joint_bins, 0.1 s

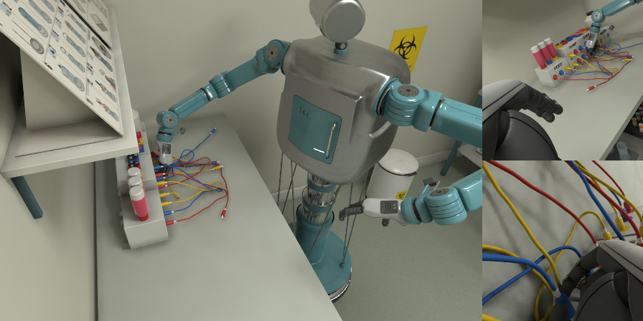R joints 26 51 -26 72 77 -52 -84, 501 -448 32, 30 -31 -90, 39 90 -18, 1, tips 18 35 105, 20 58 108, 6 45 62. L joints 85 103 -95 122 133 -53 -48, 291 328 250, -18 -34 -92, -64 75 -15, 96, tips 15 12 123, 21 -106 124, 4 -106 125. Torso joints 373. Base. Camera 957 577 978, -51 -58 -64, -75 66 0

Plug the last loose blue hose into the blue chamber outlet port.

128 128 128 129 128 128 128 0 128 130 127 129 126 127 128 128 128 128 128 128 128 128 128 128 255 128 128 128 128 128 128 128 128 128 128 128 128 128
